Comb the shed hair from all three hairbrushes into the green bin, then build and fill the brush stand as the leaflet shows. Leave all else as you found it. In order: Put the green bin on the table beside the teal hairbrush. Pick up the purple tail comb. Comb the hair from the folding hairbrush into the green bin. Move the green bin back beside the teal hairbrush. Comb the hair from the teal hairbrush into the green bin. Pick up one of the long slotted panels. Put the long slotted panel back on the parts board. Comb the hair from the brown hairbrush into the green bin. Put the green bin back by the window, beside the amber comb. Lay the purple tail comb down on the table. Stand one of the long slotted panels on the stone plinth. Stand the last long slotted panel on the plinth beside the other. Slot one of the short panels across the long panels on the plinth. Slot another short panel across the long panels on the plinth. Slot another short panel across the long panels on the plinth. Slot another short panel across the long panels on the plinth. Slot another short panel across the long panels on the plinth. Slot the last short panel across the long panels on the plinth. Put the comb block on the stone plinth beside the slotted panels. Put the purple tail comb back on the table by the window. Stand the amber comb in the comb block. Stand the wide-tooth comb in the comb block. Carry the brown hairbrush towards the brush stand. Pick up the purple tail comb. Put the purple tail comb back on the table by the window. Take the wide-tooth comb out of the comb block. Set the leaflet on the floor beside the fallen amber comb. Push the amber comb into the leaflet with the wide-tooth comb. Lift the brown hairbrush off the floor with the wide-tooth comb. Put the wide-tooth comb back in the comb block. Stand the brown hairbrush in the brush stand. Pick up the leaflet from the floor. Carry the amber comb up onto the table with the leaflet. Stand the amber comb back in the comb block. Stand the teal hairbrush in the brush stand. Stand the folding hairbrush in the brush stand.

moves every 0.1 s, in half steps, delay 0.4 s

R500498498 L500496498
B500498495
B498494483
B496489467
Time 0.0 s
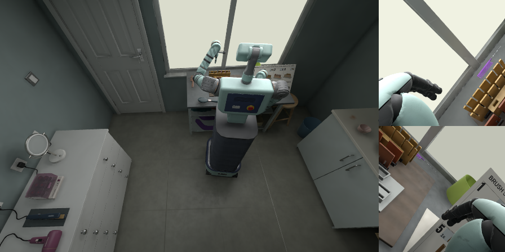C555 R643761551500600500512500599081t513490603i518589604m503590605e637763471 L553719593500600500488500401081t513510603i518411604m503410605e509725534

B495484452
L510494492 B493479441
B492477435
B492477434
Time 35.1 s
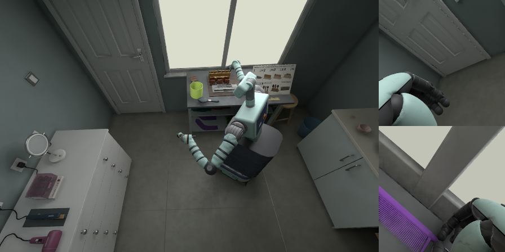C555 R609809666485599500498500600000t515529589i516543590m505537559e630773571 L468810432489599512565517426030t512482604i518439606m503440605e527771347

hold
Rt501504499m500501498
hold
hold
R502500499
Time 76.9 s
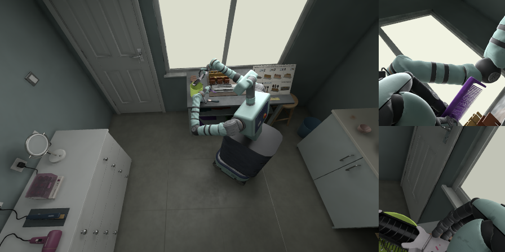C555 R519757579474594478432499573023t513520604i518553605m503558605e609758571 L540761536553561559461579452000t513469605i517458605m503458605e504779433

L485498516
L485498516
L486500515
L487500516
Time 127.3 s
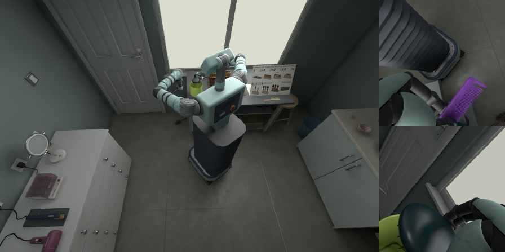C555 R508763576483598506441485580058t513501604i517573605m504570605e601701562 L462762540472581551454442567000t513469604i518459605m503458605e434706471

hold
R499496494 L498498496
hold
hold
hold
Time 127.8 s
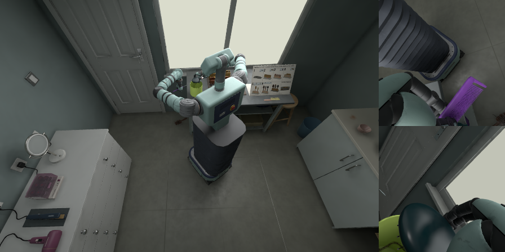C555 R508763576483598506441485580058t513501604i517573605m504570605e601701562 L462762540472581551454442567000t513469604i518459605m503458605e434706471

hold
L503496499503500502500
L506494502504502505500
L510494507503504509500
L513494509505504511500
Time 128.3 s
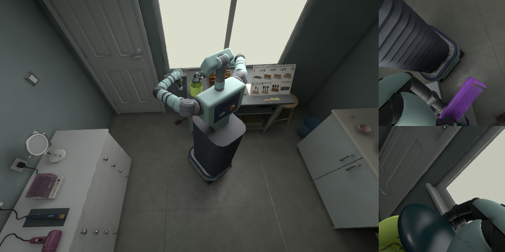C555 R508763575483598506441485580058t512502604i518573605m503570605e601701562 L462762540472581551454442567000t513469604i518459605m503458605e434706471

L512494508504504508500
L507496504503502507500
L504496501
L502496497502500501500
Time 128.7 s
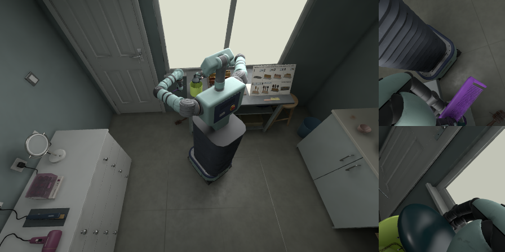C555 R508763575483598506441485580058t512502604i518573605m503570605e601701562 L463762542470579553457439566000t513469604i518459605m503458605e435705472

Rt502514500
L499498497
hold
hold
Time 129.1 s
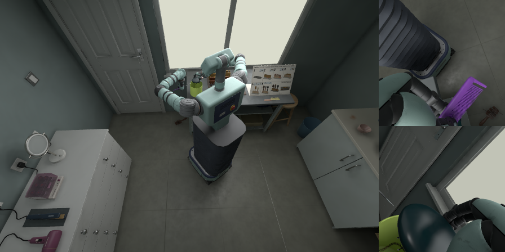C555 R508763575483598506441485580058t512502604i518573605m503570605e601701562 L465761543467576555461435566000t513469604i518459605m503458605e437705474

hold
hold
L502496497498502499500
L504498501
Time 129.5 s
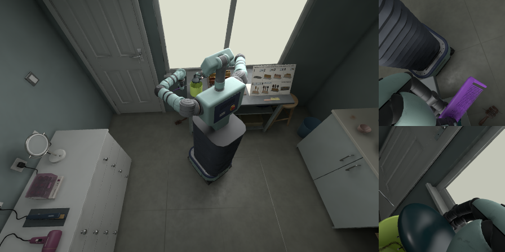C555 R508763575483598506441485580058t513502604i518573605m503570605e601701562 L465761543467576556461435566000t513469604i518459605m503458605e436705474

L509500504
L514500507
L518500512
L520502513
L518502512
L518500512
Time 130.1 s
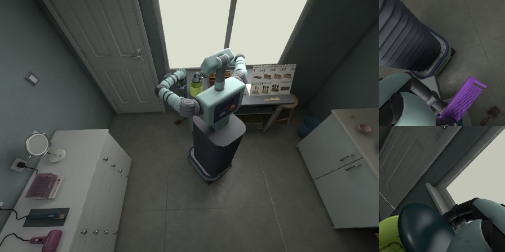C555 R508763575483598506441485580058t513502604i518573605m503570605e601701562 L466762544468577555462436566000t513469604i518459605m503458605e438705475

L519500510
L518500512
L518500512
R499496497 L518500512
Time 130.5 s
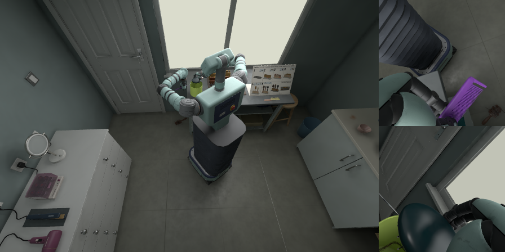C555 R508763575483598506441485580058t513502604i518573605m503570605e601701562 L470763547468577555462436567000t513469604i518459605m503458605e442706478

L519502510
L519502510
L518500512
L518500512
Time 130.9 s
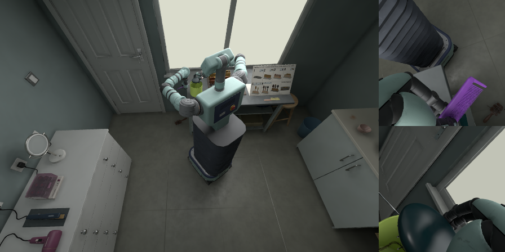C555 R508763575483598506441485580058t513502604i518573605m503570605e601701562 L474763551468577555462436567000t513469604i518459605m503458605e446706481

L519500510
L518500509
R499494497 L513500509
R501490496 L509500504
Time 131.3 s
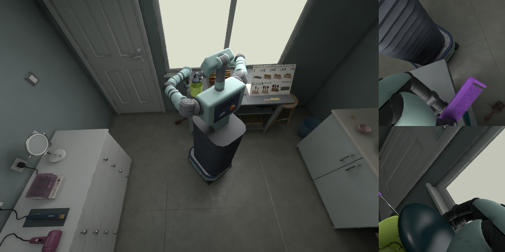C555 R508763575483598506441485580058t513502604i518573605m503570605e600701562 L478764554468577555462436567000t513469604i518459605m503458605e451707484

R503484495t500513500i499491500 L503498499
R504478493 L499498497
R506474492
R507472493 L498500496
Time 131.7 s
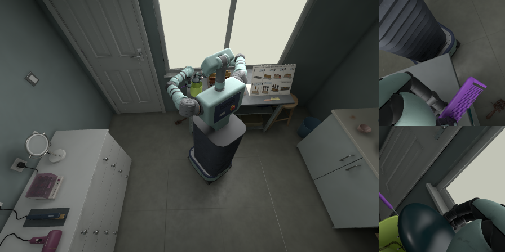C555 R508763575483598506441485580058t513502604i518573605m503570605e600701562 L482765557468577555462436567000t513469604i518459605m503458605e456707487

R507472493
R506474494
R506474494498500499500 L498498496
R506474492 L498500496
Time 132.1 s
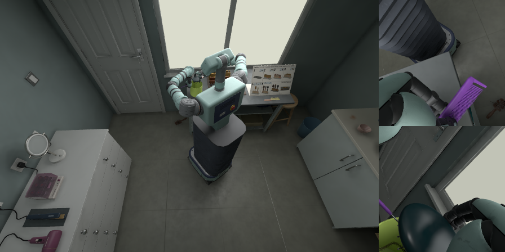C555 R509760575483598506441485580058t513502604i517573605m503570605e602699562 L482766557468577555462436566000t513469604i518459605m503458605e456708487

R506474492 L498500496
R506480494
R503486495 L499498497
R499490497
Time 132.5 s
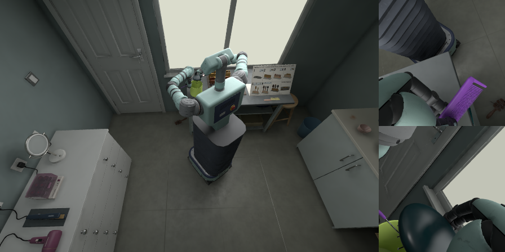C555 R511754574483598506441485580058t513502604i517573605m503570605e604696561 L482766557468577555462436566000t513469604i518459605m503458605e456708487

hold
R499496497
hold
hold
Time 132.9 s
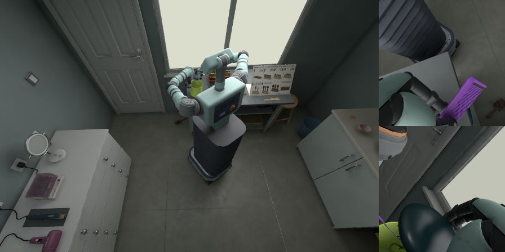C555 R512751573483598505441486580058t513502604i517573605m503570605e605693561 L482767557468577555462436566000t513469604i518459605m503458605e456708487

hold
hold
hold
hold
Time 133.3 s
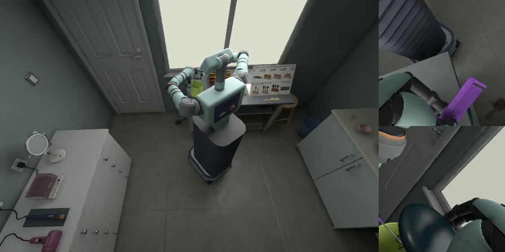C555 R512751573483598505441486580058t513502604i517573605m503570605e605693561 L482767557468577555462436566000t513469604i518459605m503458605e456708487

hold
hold
R513490499500504500500
R528484502498510499500
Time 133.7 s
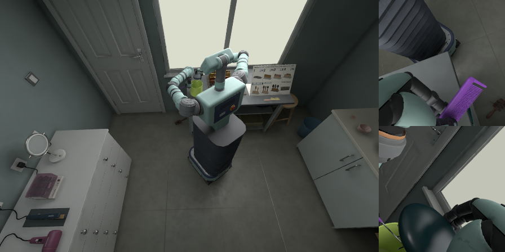C555 R512751573483598505441486580058t513502604i517573605m503570605e605693561 L482767557468577555462436566000t513469604i518459605m503458605e456708487

R541488496493516496500
R550500485491524489500t499513500m501497500
R549522465489530481500e491488503
R546542449484536473500e466502511
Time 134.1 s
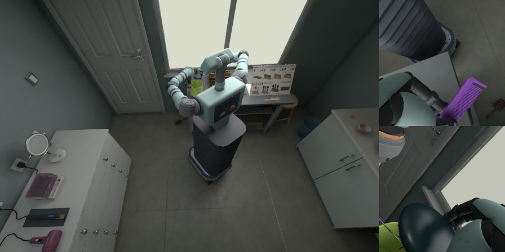C555 R513750573483598506442486580058t513502604i517573605m503570605e606692561 L482767557468577555462436566000t513469604i518459605m503458605e456708487

R540556440483538467500e444518516
R536564435484538466500
R529566438485534471500
R521566442488528482500
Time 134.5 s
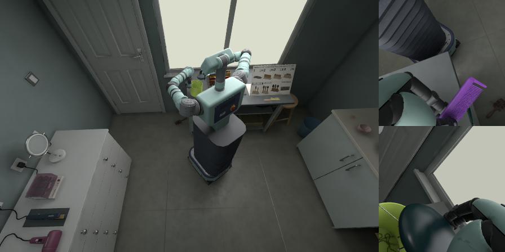C555 R523752570491600501456495590058t512502604i517573605m504571605e609689560 L482767557468577555462436566000t513469604i518459605m503458605e456708487

R510564452493520500500t502513500
R498560463496512517500
R491558470500508526500
R489558476501504527500
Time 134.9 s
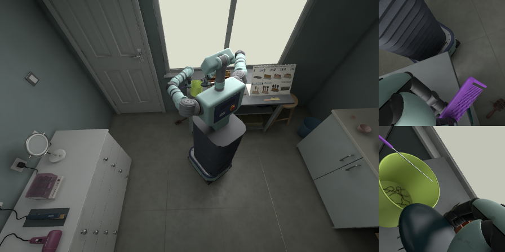C555 R532766557512599488484513598058t511502604i518573605m504571605e597694563 L482767557468577555462436566000t513469604i518459605m503458605e456708487

R489558483502502523500
R493556488502500516500
R497552493
R498544496501500503500
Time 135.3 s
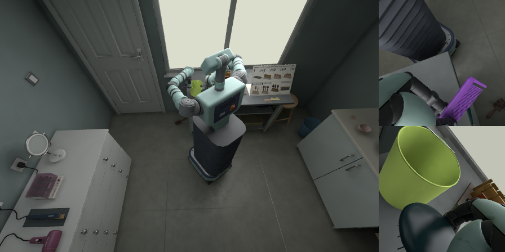C555 R532780549502599484494516598058t512502604i517573605m504571605e596705562 L482767557468577555462436566000t513469604i518459605m503458605e456708487

R499532497e493518496
R499522497e492510497
R499512497 Lm500503499
R501506498
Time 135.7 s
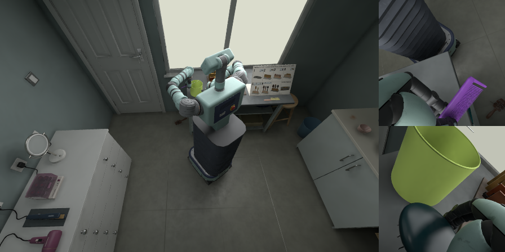C555 R530793547490598484492515599058t512502604i517573605m504571605e598716559 L482767557468577555462436566000t513469604i518459605m503458605e456708487

hold
hold
hold
Rt501507501i500496501m500498500
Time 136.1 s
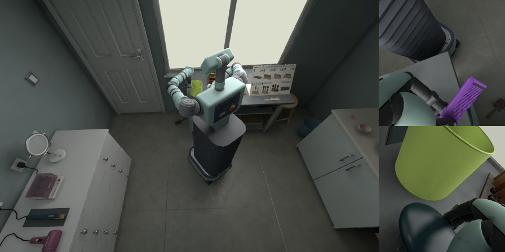C555 R530799547490598484493515599058t512502604i517573605m504571605e596719558 L482767557468577555462436566000t513469604i518459605m503458605e456708487

Rt501500500i500499500m500499500
Rt500499500i500501500m500501500
Rt500499500i500501500m500502500
Rt500499500i500502500m500503500
Rt500498500i500502500m500503500
Rt500492500i500509500m500511500
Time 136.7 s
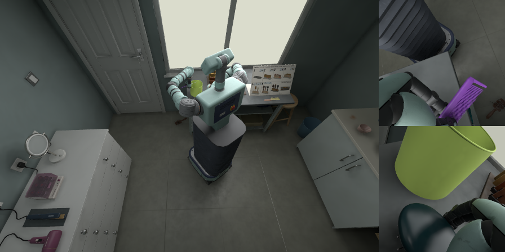C555 R530800547490598484493515599059t513501604i518574605m504571605e597720558 L482767557468577555462436566000t513469604i518459605m503458606e456708487

Rt500490499i500510500m500515500
Rt500493499
Rt500498499i500504499
Rt500501500
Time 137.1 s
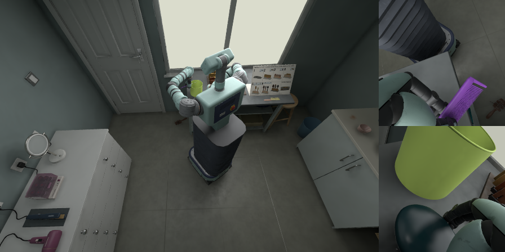C555 R530800547490598484493515599064t513498604i518576605m504573605e597720558 L482767557468577555462436566000t513469604i518459605m503458606e456708487

hold
hold
hold
hold
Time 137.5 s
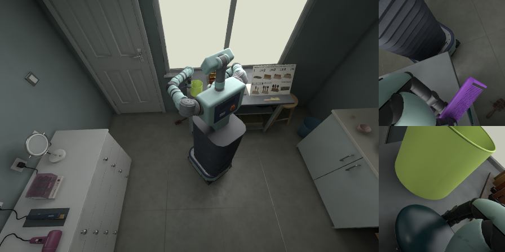C555 R530799547490598484493515599081t513490603i518587605m504588606e597720558 L482767557468577555462436566000t513469604i518459605m503458606e456708487

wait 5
Lt501488496m501504498
hold
R499494497 L494496491503500499500
R500486500 L484496480507502500500
R500472500 L469498460514506497500
R502458501 L452500442520510494500
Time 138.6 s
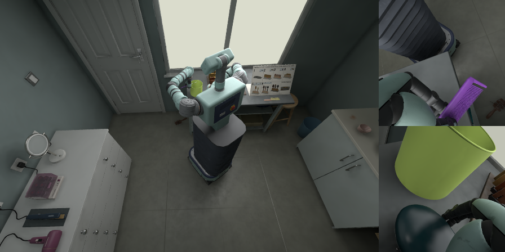C555 R530799547490598484493515599081t513491603i518588604m504588606e597720558 L482767557468577555462436566000t513469604i518459605m503458606e456708487

R502448501 L437502425526514493500
R502442501 L427502414532516492500
R500448500 L430502413532516492500
R500464500 L436502419530514494500
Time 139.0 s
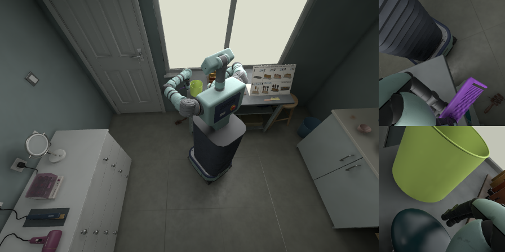C555 R530796547490598484493515599081t513491603i518588604m504588606e597718559 L477767552470572562463431562000t513469604i518459605m504458606e448709482

R502480501 L446500436525512495500
R503490499 L464500457517508497500
L479500477508506498500
L492498490
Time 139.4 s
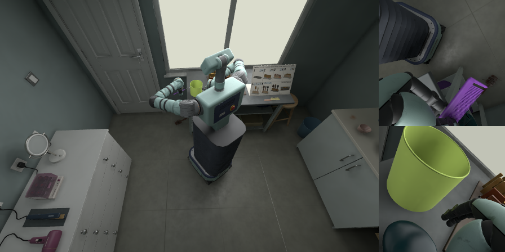C555 R531785548490598485493515599081t513491603i518588604m504588606e600711560 L463767535482557580465420549000t513469604i518459605m504458606e426715457

hold
hold
R499498497
hold
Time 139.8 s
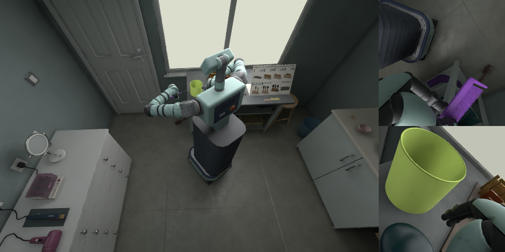C555 R531783548490598485493515599081t513491603i518588604m504588606e600709560 L456767527488548587466416542000t513469604i518459605m504458606e419718439

hold
Lt502488496m500505497
hold
hold
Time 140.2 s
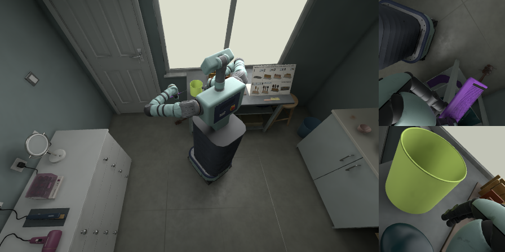C555 R531783548490598484493515599081t513491603i518588604m504588606e600710561 L456767527488549587466416542000t513469604i518459605m504458606e419717438

hold
B499504500
B498512499
B495523497
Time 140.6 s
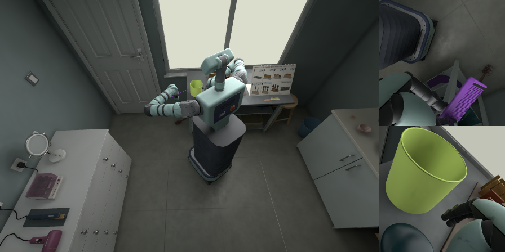C555 R531783548490598484493515599081t513491603i518588604m504588606e600710561 L456767527488549587466416542000t513469604i518459605m504458605e419717438

B493534495
B491543494
B489551494
B488557493
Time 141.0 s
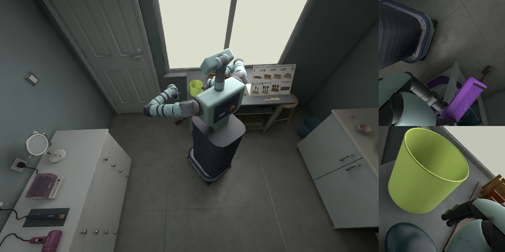C555 R529784546489598484493515599081t513491603i518588604m504588606e598710559 L454767525488549586466416543000t513469604i518459605m504458605e417717437

B487562493
B487564492
B487564492
B487562493
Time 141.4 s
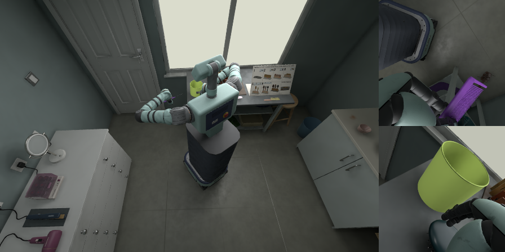C555 R516783530489598485494515599081t513491603i518588604m504588606e587710544 L441767511490549587467416543000t513469604i518459605m504458605e404717425

B488557493
B490552494
B491544495
B492535496
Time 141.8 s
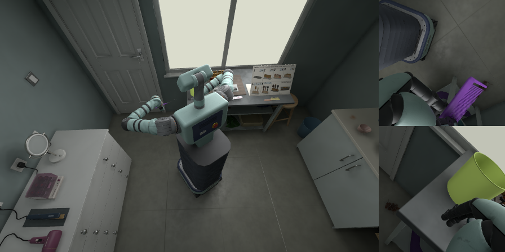C555 R499783510489598485497515599081t513491603i518588604m504588606e571710522 L423767493492548587468416544000t513469604i518459605m504458605e385717408

B495525497
B497514498
B500504499
B507500499
